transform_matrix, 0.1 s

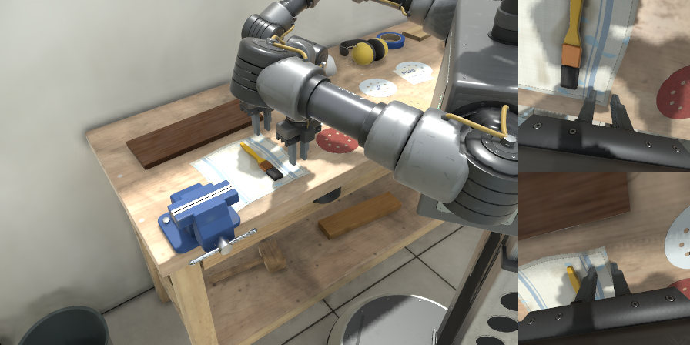R 565 -182 39, 0 0 -100, -57 -82 0, 26. L 426 -84 38, 0 0 -100, -57 -82 0, 26. Base. Camera 188 746 732, 30 -70 -65, -93 -35 -5
right matrix: 0.819 -0.574 0.003 0.565 -0.574 -0.819 -0.001 -0.182 0.003 -0.001 -1.000 0.039; gripper: 0.026
left matrix: 0.820 -0.573 0.000 0.426 -0.573 -0.820 0.004 -0.084 -0.003 -0.003 -1.000 0.038; gripper: 0.026
base: 0.000 0.000 0.000

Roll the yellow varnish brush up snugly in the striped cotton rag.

right matrix: 0.820 -0.573 0.005 0.565 -0.573 -0.820 -0.002 -0.182 0.005 -0.001 -1.000 0.033
left matrix: 0.819 -0.573 0.000 0.425 -0.573 -0.819 0.003 -0.084 -0.002 -0.003 -1.000 0.030
